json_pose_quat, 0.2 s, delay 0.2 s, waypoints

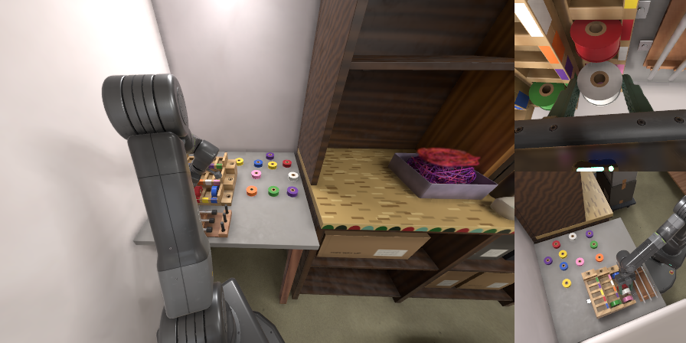R 574 -121 94, 41 41 -82, -81 57 -12, 55. Base. Camera -96 -50 619, 66 -45 -60, -56 -83 0
{"arm": {"position": [0.574, -0.121, 0.094], "rotation": [0.289, -0.456, 0.837, 0.085], "gripper": 0.055}, "base": [0.000, 0.000, 0.000]}

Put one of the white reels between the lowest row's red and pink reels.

{"arm": {"position": [0.575, -0.122, 0.089], "rotation": [0.289, -0.451, 0.839, 0.093], "gripper": 0.051}}
